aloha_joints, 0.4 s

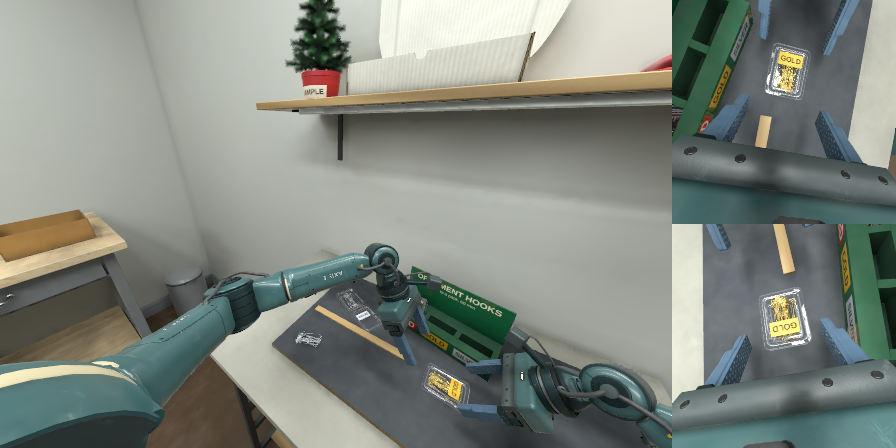R joints 51 45 -64 98 -89 54 -42, 478 -83 63, 13 69 -71, 98 -17 1, 85. L joints 65 26 -65 82 -92 80 -51, 500 29 105, -9 -49 -87, -98 18 0, 82. Torso joints 436. Base. Camera 112 40 548, 82 40 -41, 44 -90 0
[1.126, 0.448, -1.133, 1.439, -1.598, 1.398, -0.884, 0.75, 0.887, 0.783, -1.124, 1.717, -1.555, 0.936, -0.737, 0.77, 0.436, 0.000, 0.000, 0.000]

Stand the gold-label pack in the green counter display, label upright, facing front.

[1.127, 0.447, -1.133, 1.439, -1.598, 1.398, -0.884, 0.75, 0.865, 0.762, -1.134, 1.688, -1.569, 0.914, -0.758, 0.77, 0.436, 0.000, 0.000, 0.000]
